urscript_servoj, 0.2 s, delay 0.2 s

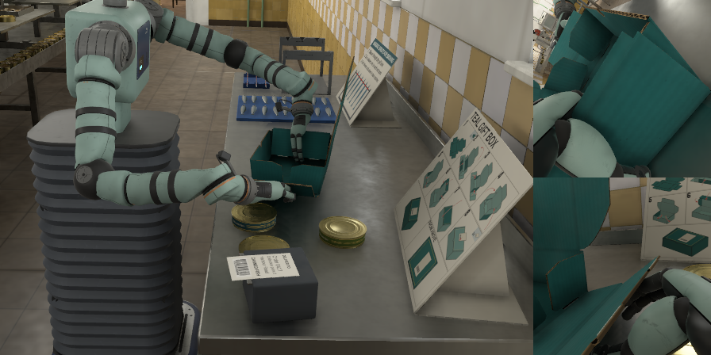R joints 0 35 20 94 109 -72 20, 440 -374 39, 17 78 -60, 99 -12 11, 40, tips 13 13 105, 18 65 106, 4 65 105. L joints 70 24 -68 64 117 -62 -49, 525 -33 15, 16 -5 -99, 21 98 -2, 39, tips 13 -16 104, 17 -67 105, 3 -68 105. Torso joints 298. Base. Camera 380 -1629 610, 3 92 -39, 100 -2 3
servoj([0.0061, 0.6078, 0.3534, 1.6409, 1.9000, -1.2631, 0.3463]) # right
rq_move(128) # right
set_thumb([0.013, 0.013, 0.105]) # right
set_index([0.018, 0.065, 0.106]) # right
set_middle([0.004, 0.065, 0.105]) # right
servoj([1.2245, 0.4192, -1.1896, 1.1086, 2.0423, -1.0742, -0.8571]) # left
rq_move(131) # left
set_thumb([0.013, -0.016, 0.104]) # left
set_index([0.017, -0.067, 0.105]) # left
set_middle([0.003, -0.068, 0.105]) # left
set_torso([0.298])
set_base([0.000, 0.000, 0.0000])

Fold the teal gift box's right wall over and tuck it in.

servoj([0.0147, 0.5653, 0.2791, 1.8015, 1.7267, -1.2221, 0.4055]) # right
servoj([1.2303, 0.4071, -1.2045, 1.0949, 2.0245, -1.0705, -0.8451]) # left
rq_move(145) # left
set_thumb([0.013, -0.020, 0.104]) # left
set_index([0.017, -0.065, 0.105]) # left
set_middle([0.003, -0.067, 0.105]) # left
set_base([0.000, 0.000, -0.0003])
